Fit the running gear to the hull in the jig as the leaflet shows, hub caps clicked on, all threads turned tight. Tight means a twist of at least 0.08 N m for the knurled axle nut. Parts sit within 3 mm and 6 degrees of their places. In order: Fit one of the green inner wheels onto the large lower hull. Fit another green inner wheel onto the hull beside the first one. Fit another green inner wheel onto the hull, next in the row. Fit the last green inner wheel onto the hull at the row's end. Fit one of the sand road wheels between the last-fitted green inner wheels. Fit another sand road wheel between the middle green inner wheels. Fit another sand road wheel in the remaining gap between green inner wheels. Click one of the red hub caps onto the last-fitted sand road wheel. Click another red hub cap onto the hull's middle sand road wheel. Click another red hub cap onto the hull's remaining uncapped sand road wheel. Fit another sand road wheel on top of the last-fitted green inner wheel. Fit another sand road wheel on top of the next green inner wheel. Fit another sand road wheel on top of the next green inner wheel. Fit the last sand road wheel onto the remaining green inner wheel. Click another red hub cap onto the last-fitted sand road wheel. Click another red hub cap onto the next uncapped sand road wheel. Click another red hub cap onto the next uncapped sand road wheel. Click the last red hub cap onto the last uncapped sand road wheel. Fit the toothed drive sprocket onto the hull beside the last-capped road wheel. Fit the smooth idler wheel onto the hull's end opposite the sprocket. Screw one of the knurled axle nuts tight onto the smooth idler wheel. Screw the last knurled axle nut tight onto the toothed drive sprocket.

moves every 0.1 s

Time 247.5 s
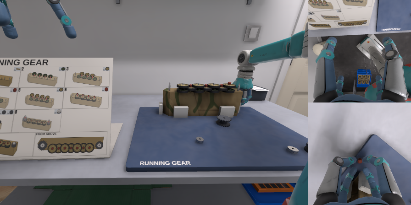C521 R606561402500600499484499401025t500481623i519500623m500519623r481500623e603492331 L451494297500600500573500568126t500573623i573500623m500427623r427500623e415450236 E457521

R500503500
R500504500
R501504500
R501503499
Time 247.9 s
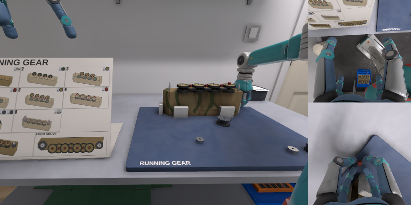C521 R606563402500600499484499401025t500481623i519500623m500519623r481500623e602494331 L451494298500600500573500568126t500573623i573500623m500427623r427500623e415450236 E457521

R501503499
R501503500
R501503500
R500503499
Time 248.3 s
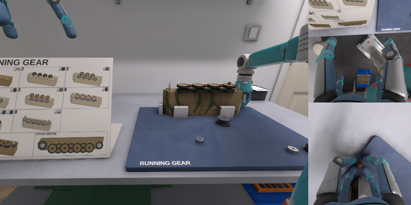C521 R606565402500600499484499401025t500481623i519500623m500519623r481500623e601495332 L451494298500600500573500568126t500573623i573500623m500427623r427500623e415450236 E457521

R500503499
R500499499
hold
hold
